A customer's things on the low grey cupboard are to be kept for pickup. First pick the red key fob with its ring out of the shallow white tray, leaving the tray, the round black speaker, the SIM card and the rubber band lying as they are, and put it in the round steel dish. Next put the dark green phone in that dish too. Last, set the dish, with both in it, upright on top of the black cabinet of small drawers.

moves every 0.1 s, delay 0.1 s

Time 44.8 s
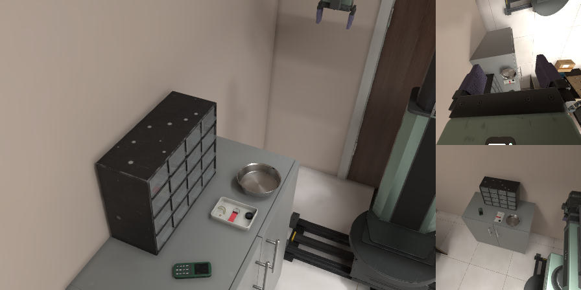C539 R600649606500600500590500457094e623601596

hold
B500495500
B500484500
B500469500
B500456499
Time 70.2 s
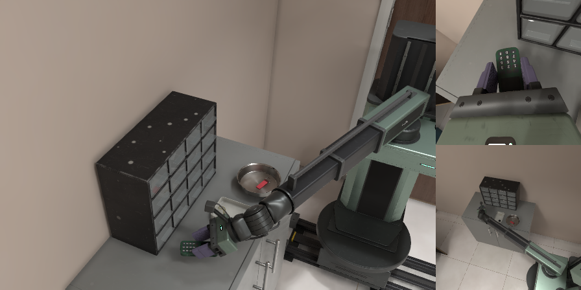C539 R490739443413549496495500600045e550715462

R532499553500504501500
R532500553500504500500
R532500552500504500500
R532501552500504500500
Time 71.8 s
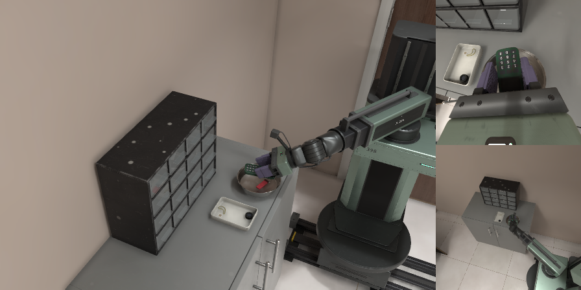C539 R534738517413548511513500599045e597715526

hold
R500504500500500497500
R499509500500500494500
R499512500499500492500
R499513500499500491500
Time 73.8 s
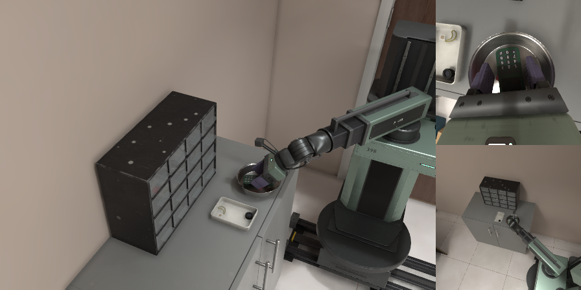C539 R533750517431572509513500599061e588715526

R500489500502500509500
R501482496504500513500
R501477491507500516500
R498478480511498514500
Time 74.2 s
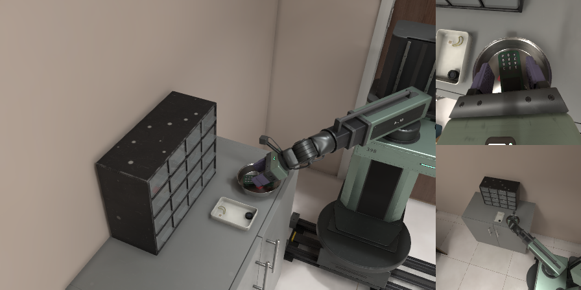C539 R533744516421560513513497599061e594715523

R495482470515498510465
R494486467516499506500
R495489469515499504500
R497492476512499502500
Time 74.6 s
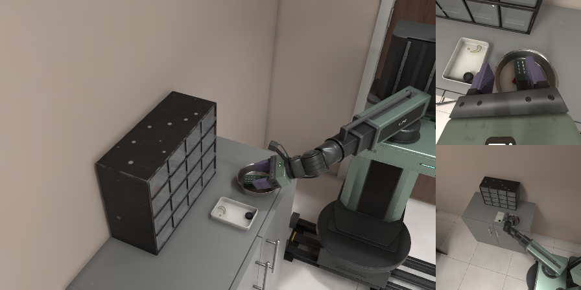C539 R532737504414545522512477597054e593715507

R498495483508500501500
R499497492
R500499497
hold
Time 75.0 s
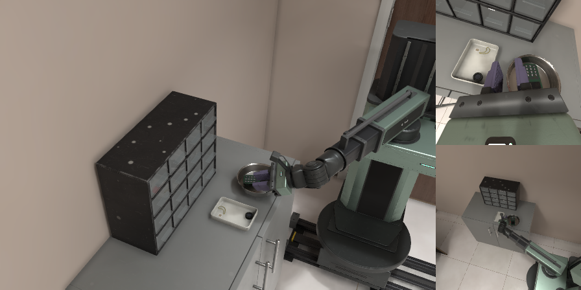C539 R531735497413542526513468594026e592715502

hold
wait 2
R500502500
R500509500e500509500
R499515500e500515500
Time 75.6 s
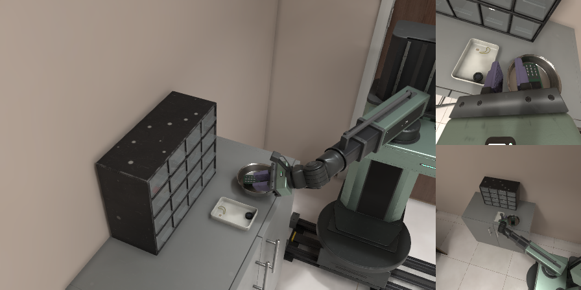C539 R531736497413542526513468594026e592715502

R499517500e500517500
R500511500e500512500
hold
hold
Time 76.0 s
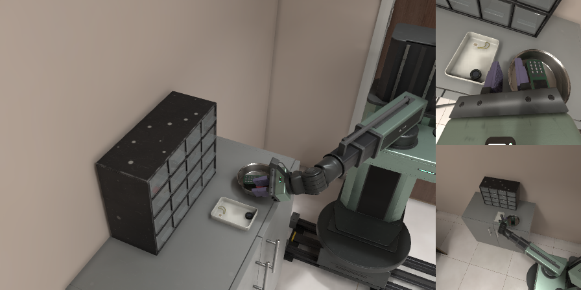C539 R531742497413542526513468594026e592721502

R500504501500501497500
R500509503500502494500
R500512504500502492500
R500514504499503491500
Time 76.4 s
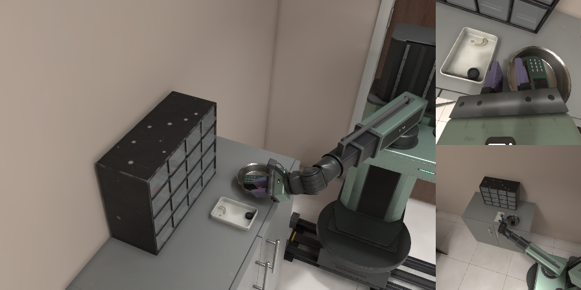C539 R531745499417548528512467594026e590721502

R500514504498503491500
R499512504499503492500
R499510504499502493500
R500508502499502495500
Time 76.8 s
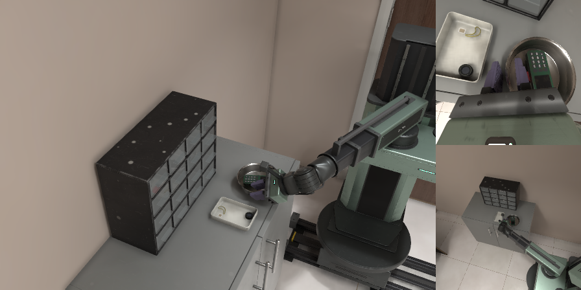C539 R531750500425559530512467594026e586721502

hold
R500501500
R500500500500500500474
hold
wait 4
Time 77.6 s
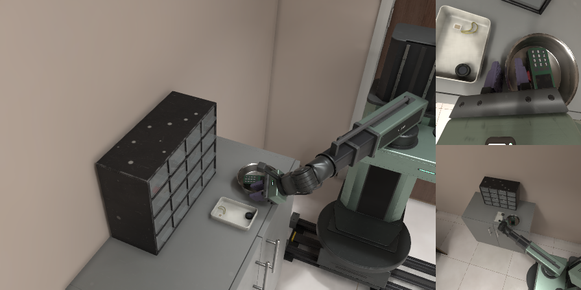C539 R531751501427561531512467594026e586721502

hold
hold
hold
R500500501
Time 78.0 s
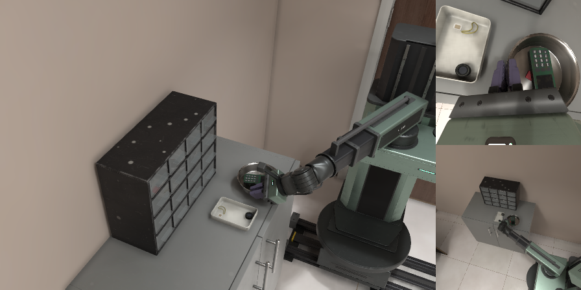C539 R531751501427561531512467594008e585721502

hold
R500500501
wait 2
R500499501
R500496501
R500492501e501493501
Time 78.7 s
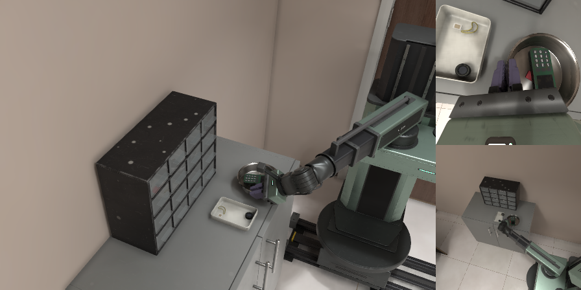C539 R531751501427561531512467594007e585721502

R500487500e500488500
R500484500e500485499
R501480500e501482499
R501477500502500500500e501479499
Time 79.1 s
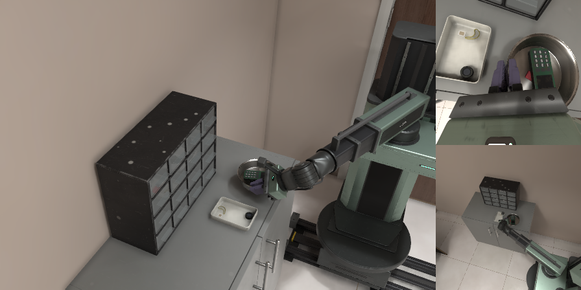C539 R531745501427561530512468594007e585716502

R500474500e501478499
R500472500e502479499
R501473500e502479500
R501474500e501479500
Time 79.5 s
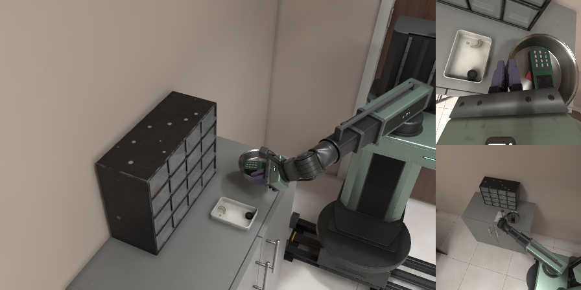C539 R531734501426559531513467593007e586706502

R500474500e501479500
R500474500e500479500
R500475500e500479500
R500475500e500479500
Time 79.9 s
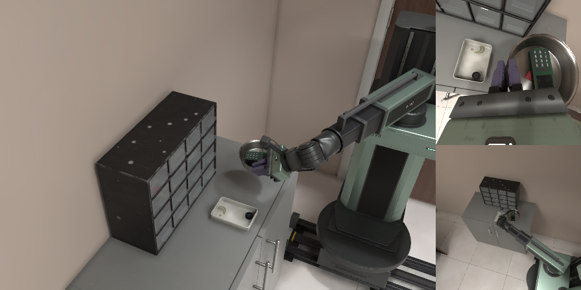C539 R531723501425559531513467593007e586694502

R500475500e501479500
R501474500e501479500
R501474500e501479500
R500474500e501479500
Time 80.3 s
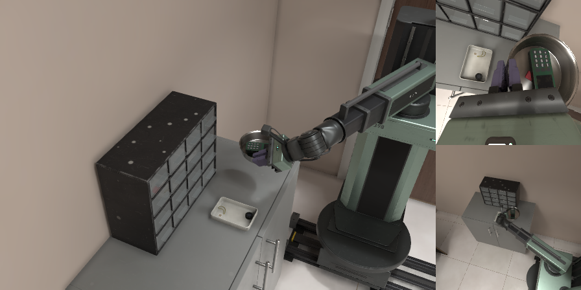C539 R531714501425559531513467593007e586686502

R500474500e500479500
R500474500e501479500
R501474500e501479500
R500474500e501479500
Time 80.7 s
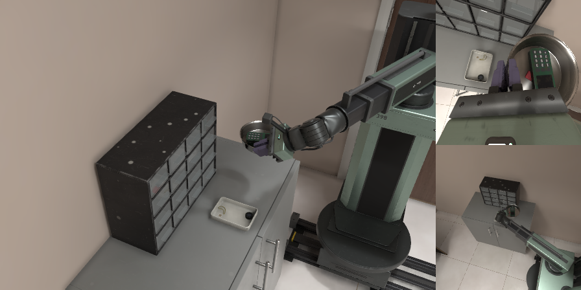C539 R531704501425559531513467593007e586676502

R500475501e500479500
R500475501e500479501
R501474500e501479500
R501474500e501479500
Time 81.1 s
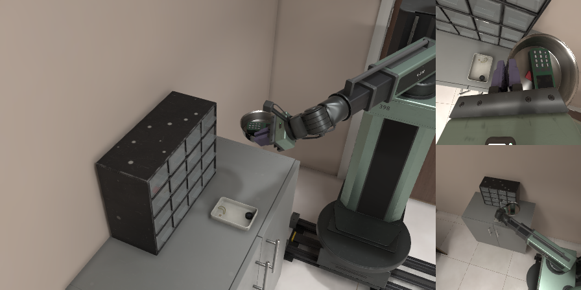C539 R531693501425559531513467593007e586664502

R500474500e501479500
R500475500e500479500
R500475500e501479500
R501474500e501479500
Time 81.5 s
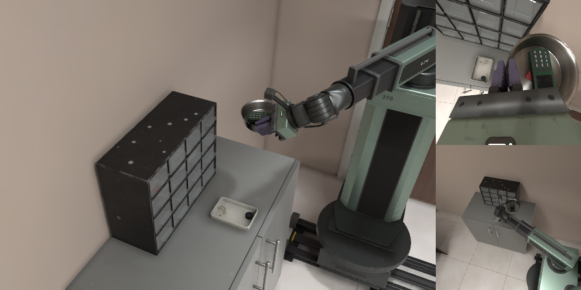C539 R531684501426559531513467593007e586656502

R501474500e501479500
R500476500e500479500
R500479500e499479500
R500483500e499481501
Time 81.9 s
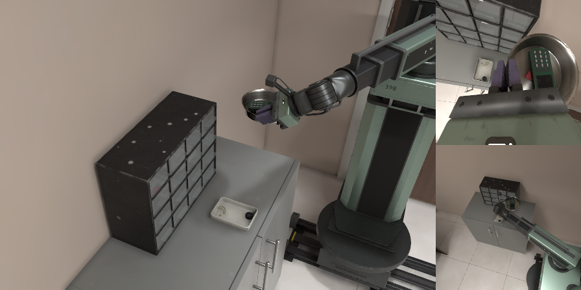C539 R531673501426560531513467594007e586644502

R501488500e500487500
R501493500e500493500
R500497500
hold
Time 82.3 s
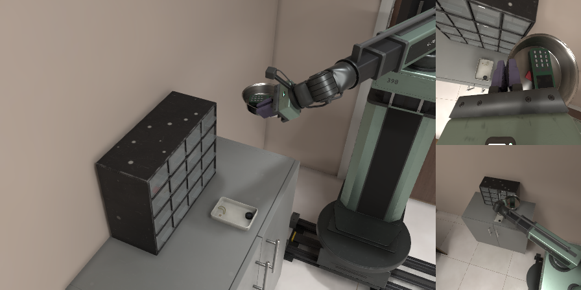C539 R531670501427560531512467594007e586640502

hold
hold
R493499498
R483499495
R470499492
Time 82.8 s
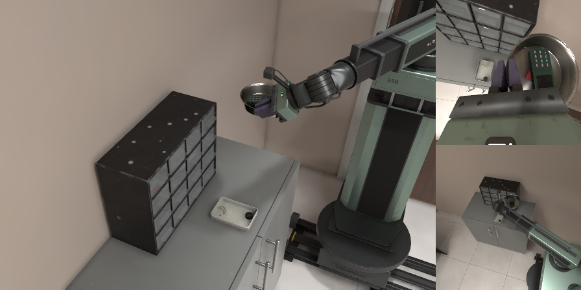C539 R528670500426560531512467594007e584640502

R460499490
R455499488
R454499487
R455499488
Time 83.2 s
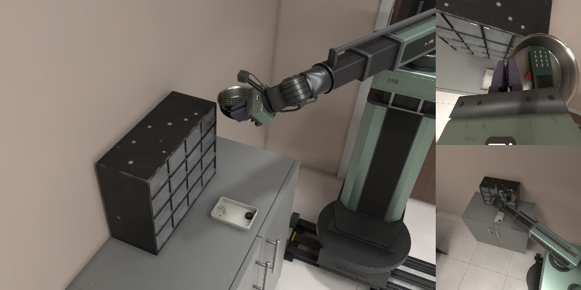C539 R510670495426560531512467594007e568640496

R456499488
R455499488
R455499488
R455499488
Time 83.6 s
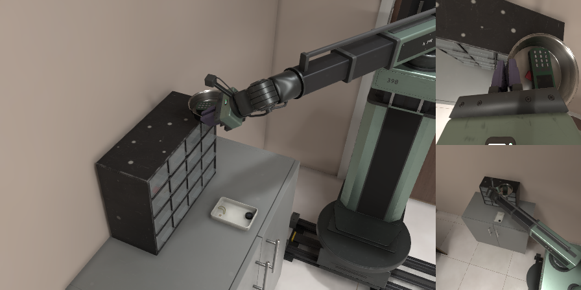C539 R490670489427560531512467594007e549640490

R455499488
R455499488
R456499488
R461499489
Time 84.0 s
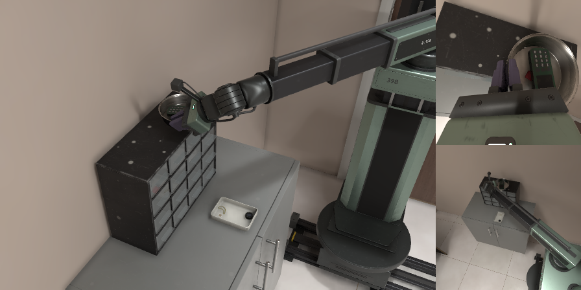C539 R467670483427560531512467594007e524640482

R468499492
R477499494
R485499496
R493499498
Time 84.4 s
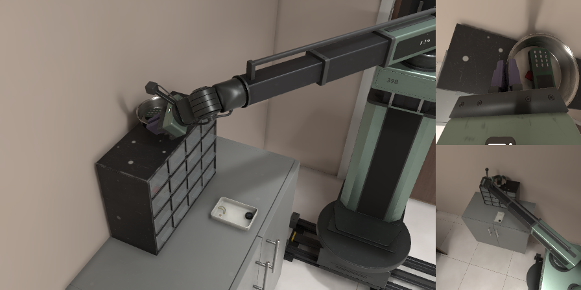C539 R456670480427560531512467594007e514640479

hold
hold
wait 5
R501501500
R501507500e500508500
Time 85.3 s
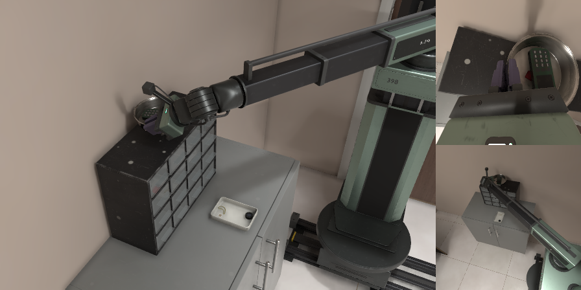C539 R455670480426560531512467594007e512640478

R500514500e500514500
R500515500e500516500
R501510500e500510501
hold
